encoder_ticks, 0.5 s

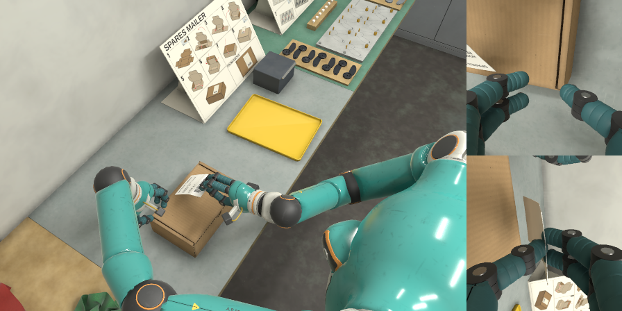R joints 45 9 -49 115 -28 -89 54, 511 31 971, 94 6 -34, 34 1 94, 0, tips 0 -5 144, 12 6 146, -12 6 146. L joints 95 51 -84 67 115 -70 -57, 592 152 940, 1 -34 -94, -4 94 -34, 29, tips 0 24 146, 12 -22 147, -12 -22 146. Torso joints 470. Base. Camera 96 469 1881, 37 -49 -79, -80 -60 -1
2565,2145,1496,3356,1733,1034,2662,0,0,-5,144,12,6,146,-12,6,146,3134,2634,1097,2812,3361,1252,1402,29,0,24,146,12,-22,147,-12,-22,146,470,0,0,2048

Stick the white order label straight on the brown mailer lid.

2526,2159,1471,3321,1702,1092,2704,0,0,15,132,12,-15,134,-12,-12,137,3183,2523,1057,2778,3331,1262,1497,29,0,24,146,12,-22,146,-12,-22,146,469,0,0,2048
